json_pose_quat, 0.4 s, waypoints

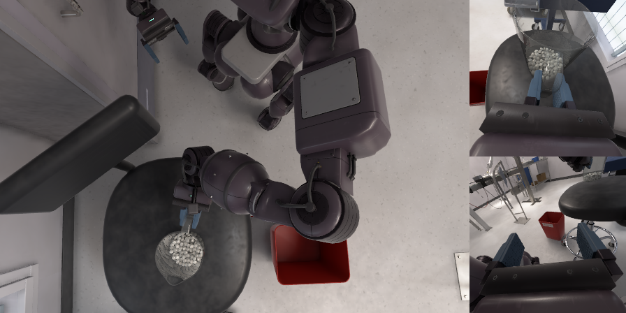R 398 -119 828, 25 97 -7, 96 -26 -6, 94. L 724 268 846, 77 43 -48, 49 -87 -1, 22. Camera 612 331 1695, -11 -10 -99, -66 75 0
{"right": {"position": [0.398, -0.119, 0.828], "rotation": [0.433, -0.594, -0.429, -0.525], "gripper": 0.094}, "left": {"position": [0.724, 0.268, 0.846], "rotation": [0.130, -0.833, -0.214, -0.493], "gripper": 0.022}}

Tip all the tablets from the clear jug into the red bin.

{"right": {"position": [0.398, -0.120, 0.829]}, "left": {"position": [0.699, 0.309, 0.852], "rotation": [0.145, -0.821, -0.249, -0.493], "gripper": 0.000}}
